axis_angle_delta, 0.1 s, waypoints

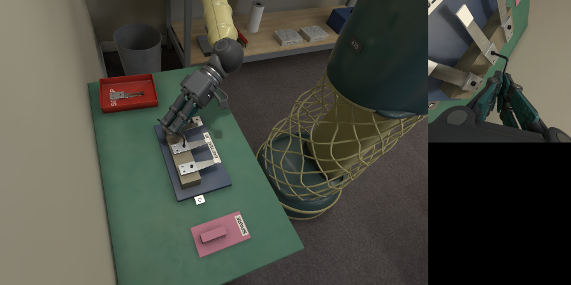R 818 116 95, 75 45 -49, 40 28 87, 3. Camera 891 522 605, -26 -52 -81, -95 30 11

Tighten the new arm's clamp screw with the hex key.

position: -0.9 -0.2 -0.1; rotation: 0.03 0.04 -1.00 10.0; gripper: 0.0
